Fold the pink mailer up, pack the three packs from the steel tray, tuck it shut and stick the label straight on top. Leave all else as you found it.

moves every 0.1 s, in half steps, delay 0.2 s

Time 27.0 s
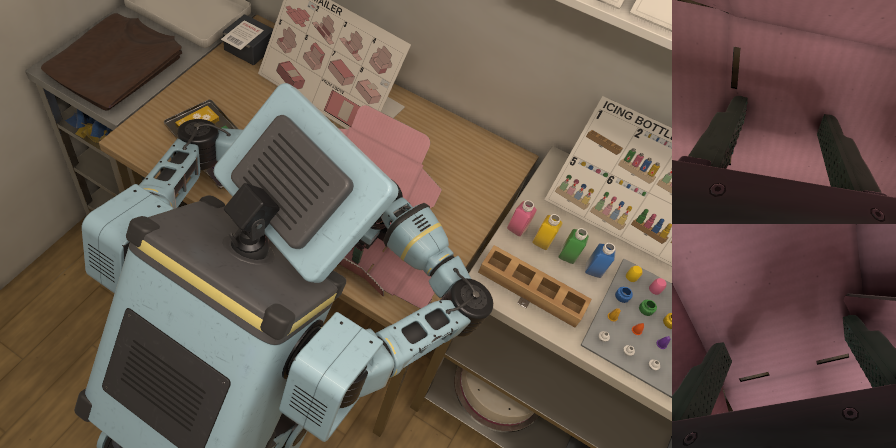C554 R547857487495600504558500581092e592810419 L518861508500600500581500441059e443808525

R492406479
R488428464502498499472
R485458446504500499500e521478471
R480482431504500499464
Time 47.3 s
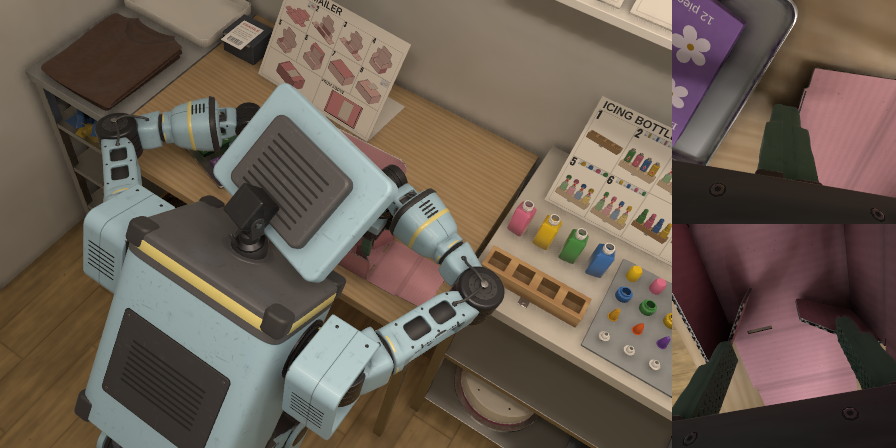C554 R551843482500600500554500584082e594796419 L474857539506600497585493447000e397806525

L532464480477502465500e474496491
L537468477477502465500
L542474471477502465500
L544482471478502467500
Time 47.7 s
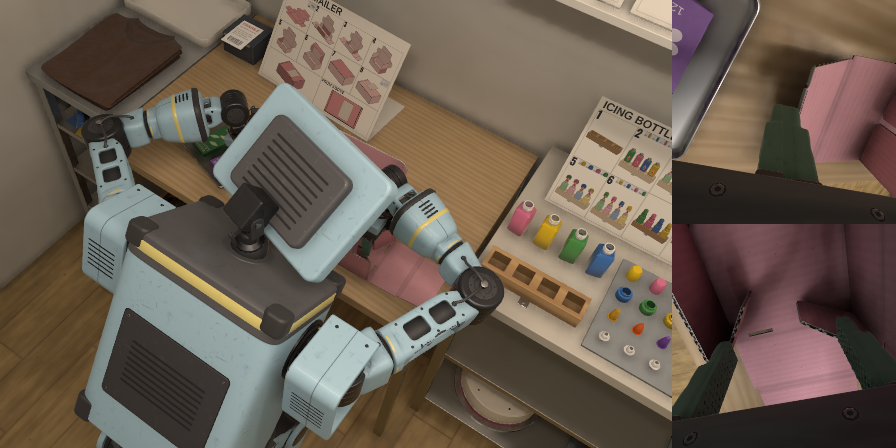C554 R551843482500600500555500584082e594796419 L478849537530594482579465450000e390805523

L539492476479502471500
L530504483484500473500
L520518490496494478500
L513522494506488484500
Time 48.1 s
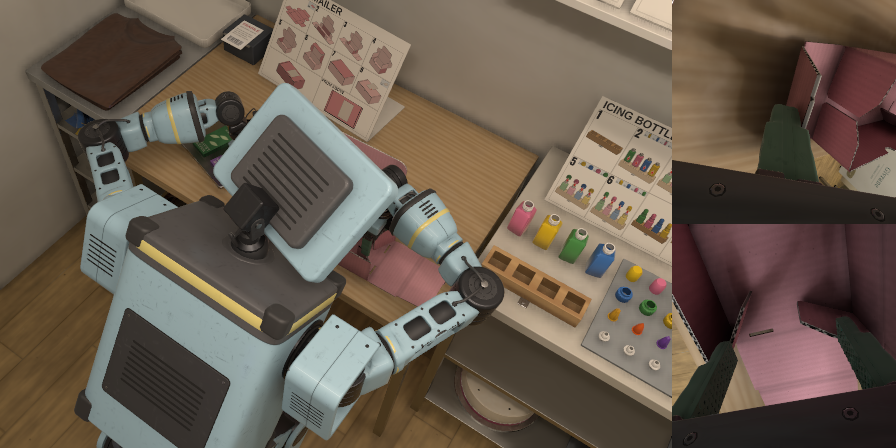C554 R551843482500600500555500584082e594796419 L486846531549581468568441457000e388808521

L507516496506490492500
L503506497503498497500
hold
L504502499500500500500
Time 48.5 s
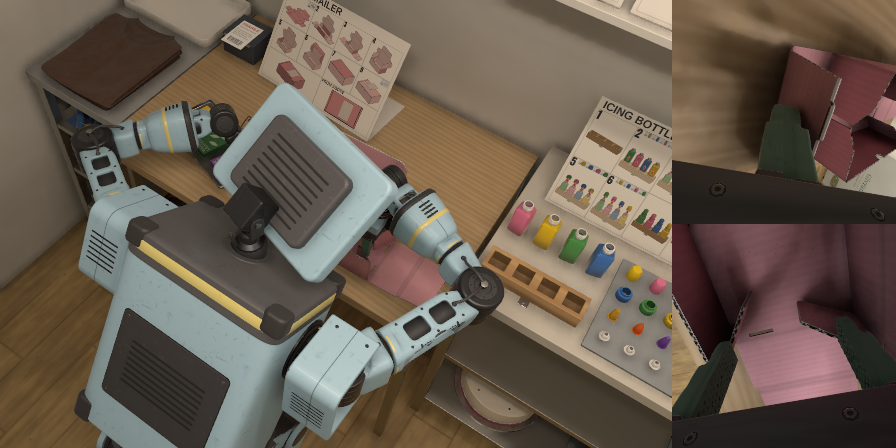C554 R551843482500600500555500584082e594796419 L488849530559576474565436459000e384810519

hold
hold
R502516499500500500507 L515480487507494496500
L531458477512486492500
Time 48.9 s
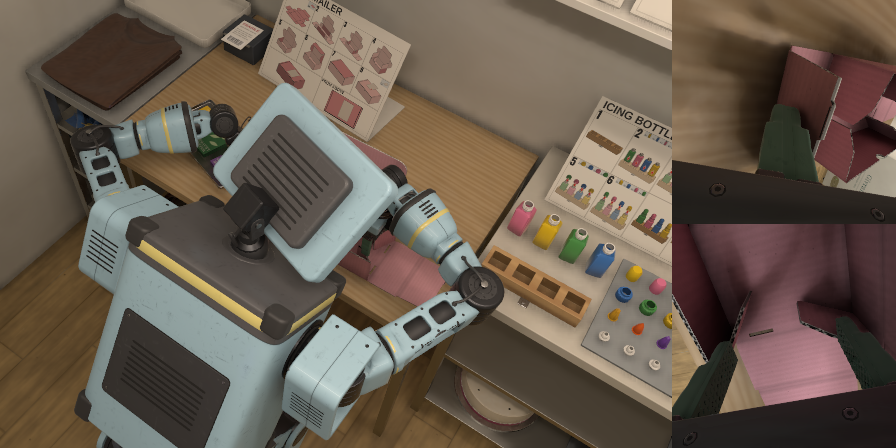C554 R551843482500600500555500584082e594796419 L488849530559576474565436459000e383810519

L545448468517484493500
L552454464520484496540e530486516
L547472470520488503500e539490520
R502518499 L539492476516492506540e545498518
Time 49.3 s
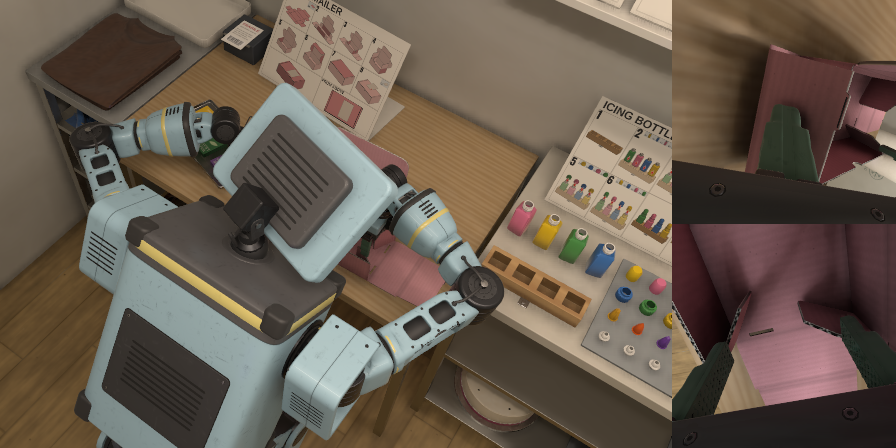C554 R551843482500600500554500584088e594796419 L495841525565575487566437459000e384808519

L541504476510496507528e551504519
L548506472509500508516
L548512472507500510500
L539518476510500512496
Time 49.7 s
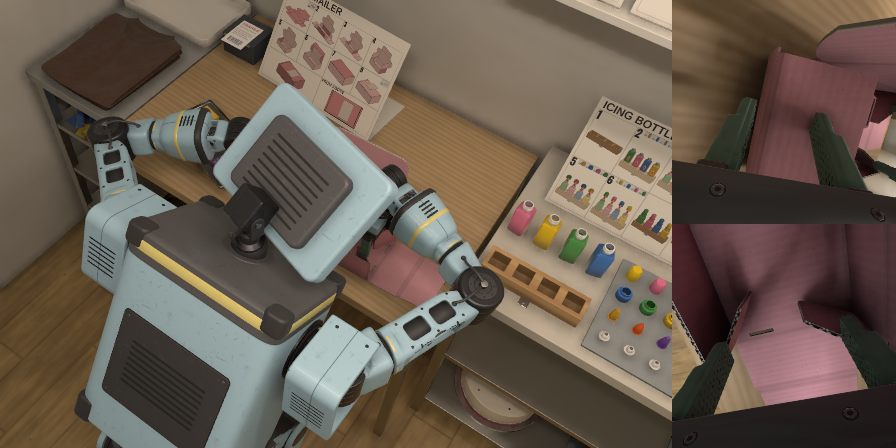C554 R551843482500600500554500584088e594796419 L504839519562578499570444456048e393807523

L527524484513498515500
L516524491516498520500
L509526495522498527500
L504530499526500532500
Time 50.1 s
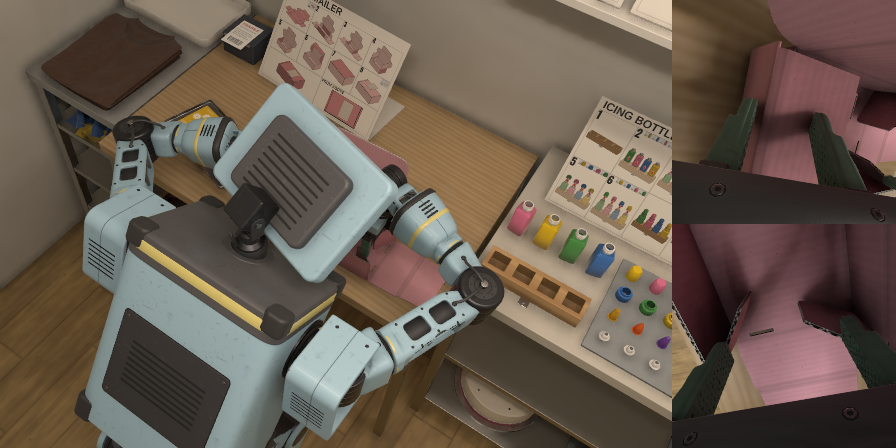C554 R551843482500600500554500584088e594796419 L512842515554584507576455453044e406809526

L502534501528500538500
L499542502529500544500e587486500
L493544506530500547500e590482495
L492538509530500546489e587488490
